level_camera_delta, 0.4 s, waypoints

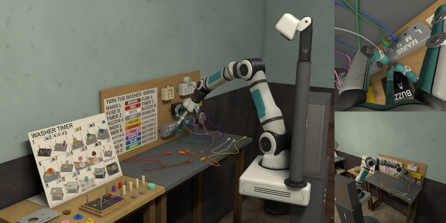R 86 583 2346, -48 81 33, -66 -58 47, 18, tips 0 -16 132, 113 -37 129, 11 13 133, -11 14 133, -113 -37 129. Base. Camera 721, 0 22 97, 100 0 0

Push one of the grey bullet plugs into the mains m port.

R513493481503500496487t500499501i500500500m482498490r519498490l500500500 B500500500
